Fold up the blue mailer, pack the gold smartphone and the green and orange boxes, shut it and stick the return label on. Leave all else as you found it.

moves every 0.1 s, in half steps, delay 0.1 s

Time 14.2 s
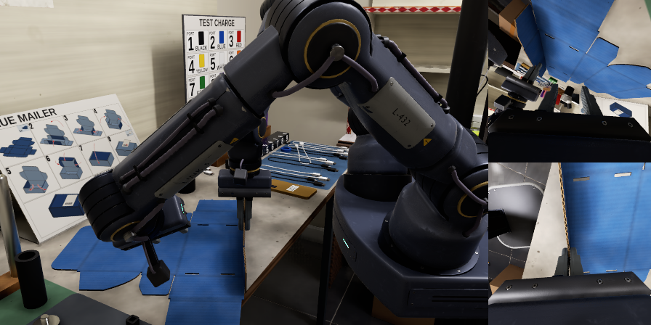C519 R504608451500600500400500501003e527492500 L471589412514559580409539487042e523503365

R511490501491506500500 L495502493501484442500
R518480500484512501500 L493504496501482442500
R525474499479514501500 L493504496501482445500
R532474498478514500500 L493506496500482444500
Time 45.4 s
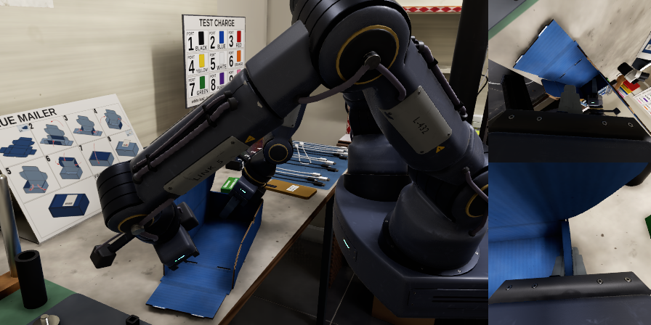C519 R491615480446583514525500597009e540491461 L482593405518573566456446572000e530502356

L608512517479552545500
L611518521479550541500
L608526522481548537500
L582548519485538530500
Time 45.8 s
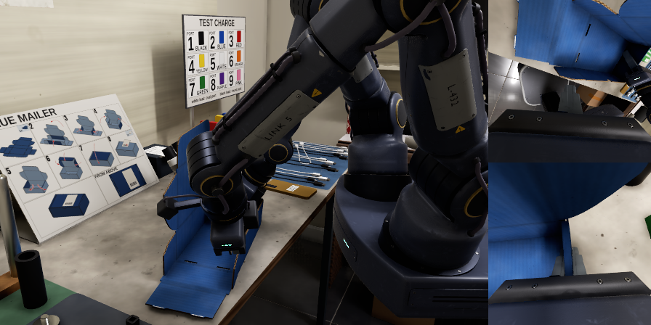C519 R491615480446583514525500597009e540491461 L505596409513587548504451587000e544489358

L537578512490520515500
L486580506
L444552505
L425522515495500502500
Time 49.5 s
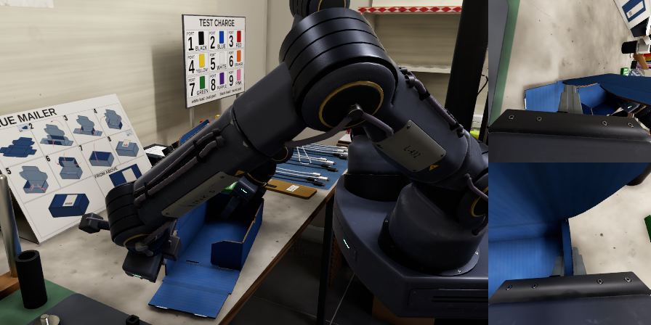C519 R491615480446583514524500597009e540491462 L464604412496572570525433570000e526511351

L516540544503498504500
L557520520494496504500
L578506511478496507500
L579504520466496510500
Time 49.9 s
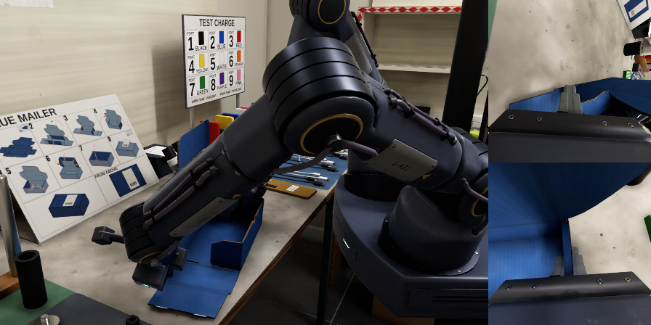C519 R491615480446583514525500597009e540491461 L467611419493571571526433570000e522518351

L569502540456496507500
L551500553455496504500
L528498559461494511500
L510498559466492523500
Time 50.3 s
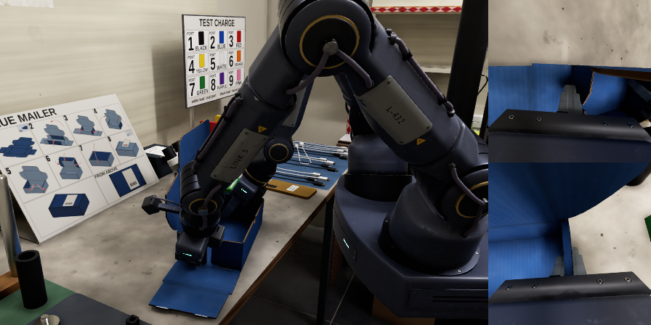C519 R491615480446583513524500597009e540491462 L480612426488587548526456586000e525500368

L496498556471490530500
L483498556472490537500
L475498544476492533500
L483496525486496520500
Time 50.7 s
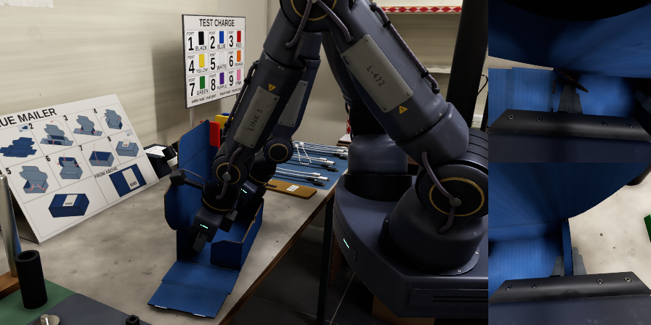C519 R491615480446583514525500597009e540491461 L479612439464590525526484595000e529490400

hold
hold
hold
hold
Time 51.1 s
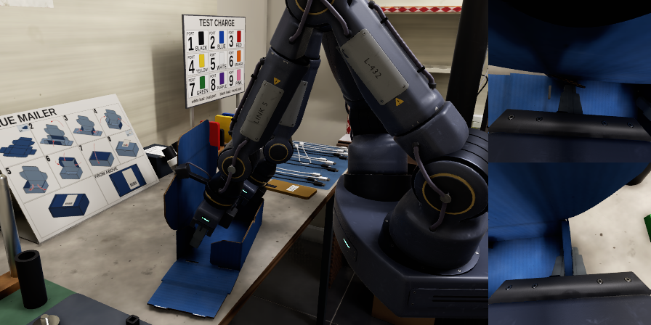C519 R491615480446583514525500597009e540491461 L478612440459589521525489596000e532489412

hold
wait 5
L507496490506502492500
L517490471516506477500
L521482450526508466500e476508335
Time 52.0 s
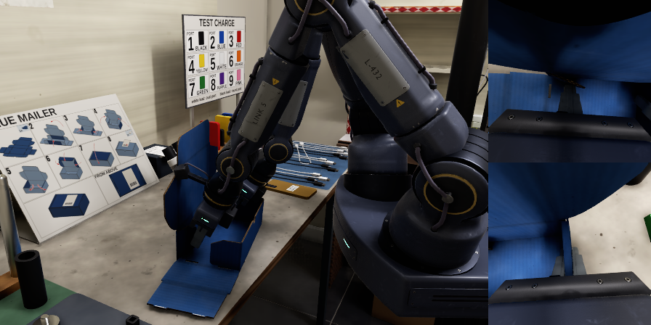C519 R491615481446583514525500597009e540491461 L479612439463590524526485595000e531489410

L514470438532510467500e491516329
L506462436537510472500e505524345
L496452428535508480500e521522367
L491444421531506489500e536512395
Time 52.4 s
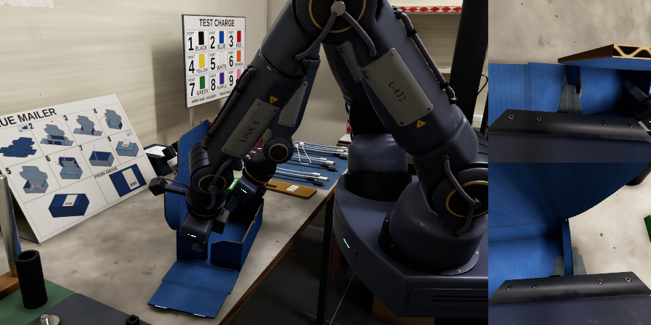C519 R491615480446583514525500597009e540491461 L481605427485588546526459587000e529492377

L493442413507504490500e541488451
L498450407480504486500e534468508
L503466432473504486500
L503484468
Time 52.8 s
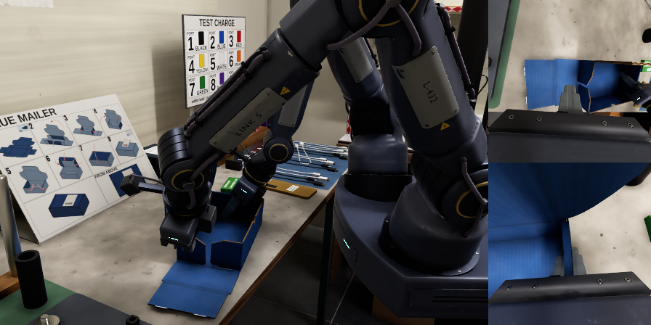C519 R491615480446583514524500597009e540491461 L479595408494589546525457587000e537490365

L502498492495500497500
L502500501
hold
hold
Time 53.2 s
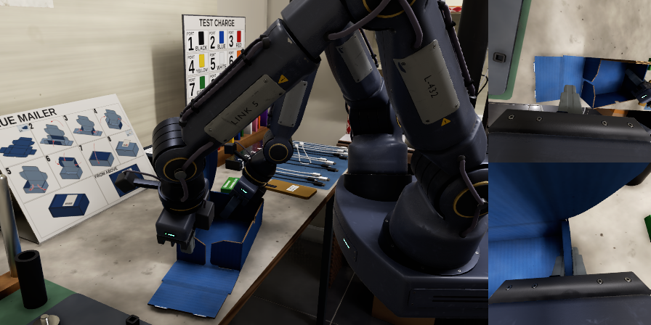C519 R491615480446583514524500597009e540491461 L480594406496590543524459588000e538488368

hold
hold
L501500503
hold
L501500503
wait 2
R498504504495502506500 L492514458500502491500
R500500504488502510500 L482532417502506483500
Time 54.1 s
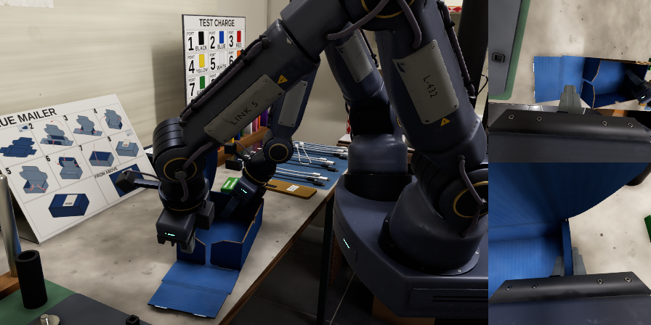C519 R491615480446583514524500597009e540491461 L480594406496590542524460588000e538488368

R500498504484502510500 L480548402505506478500
R498498504485500508500 L486554426509506482500
R498498504 L496564464518504487500
R501498503496500503500 L504566500525502490500
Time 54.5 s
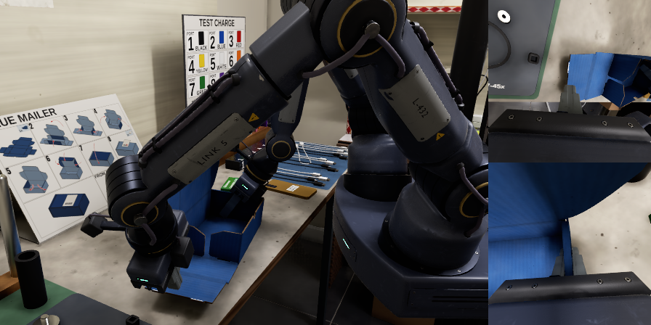C519 R491614481443582506525510596009e535489472 L476603389510588546522453586000e529499361

L510532530523500494500
L512490542515498497500
L511458544508500497500
L510442534503500499500
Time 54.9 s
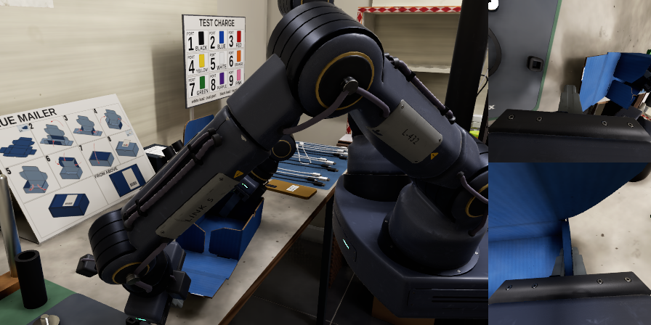C519 R491614481442581505525512596009e535489473 L477610393515580559519439577000e524508356

L512438542
L514444548
L515456555
L516466560
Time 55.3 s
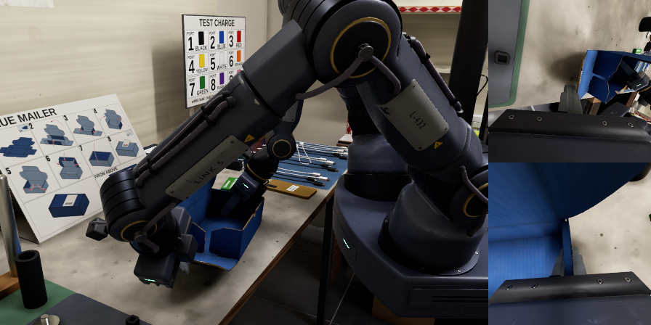C519 R491614481442582505525512596009e535489474 L479600399515579560519438576000e529501359

L517482563
L519498564
L512506542
hold
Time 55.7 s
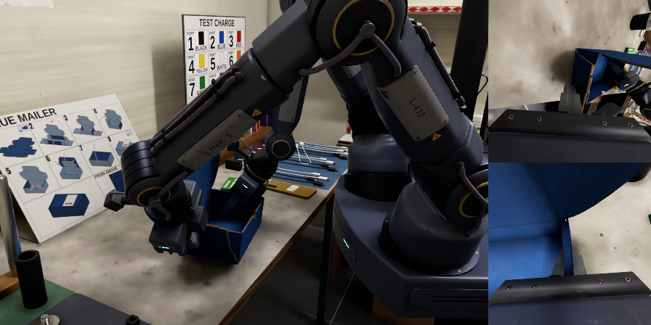C519 R491614481443582506525510596009e535489473 L482594411515579560519439577000e530496364

hold
hold
R500502500504500500500 L502506496504500500510
R500504500509500500500 L500512491510500498508
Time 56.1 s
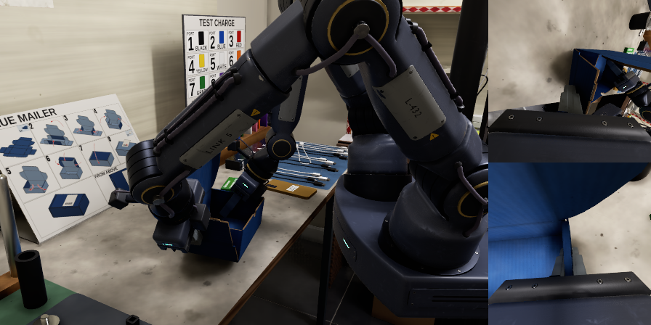C519 R491614481443582505525512596009e535489474 L482595415515579560519438576000e530496364

R501506498512500499500 L499514488513500497500
R500506500511502501500 L497514489513500497509
R502508501513502502500 L498512490513500497500
R500508500513502502500 L499512493515498497529
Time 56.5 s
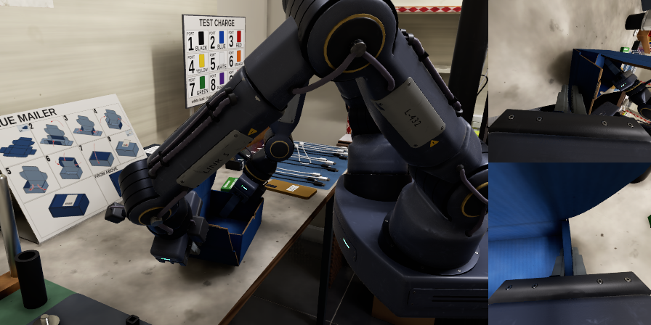C519 R491615481445583509524506597009e537489468 L482598413517574566518432571005e528501360

R500508500510500503500 L506496519521498495500
L512484547526500493527
L516484565523500494500
R501506503 L515492564513500496500
